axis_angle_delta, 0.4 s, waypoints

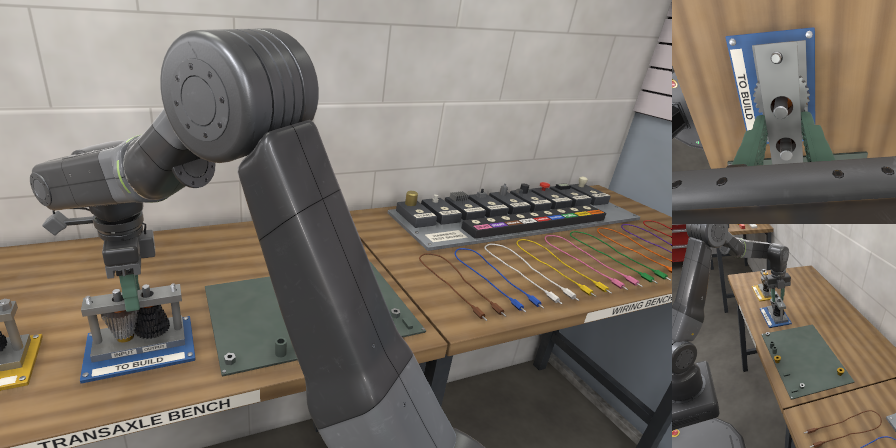R 551 273 99, 0 0 -100, 100 -3 0, 33. Base. Camera -138 215 564, 82 -36 -45, -38 -92 6

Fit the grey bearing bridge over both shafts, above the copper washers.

position: 0.0 0.0 0.0; rotation: -0.12 0.14 -0.98 0.5; gripper: 4.4
base: 0.0 0.0 0.0
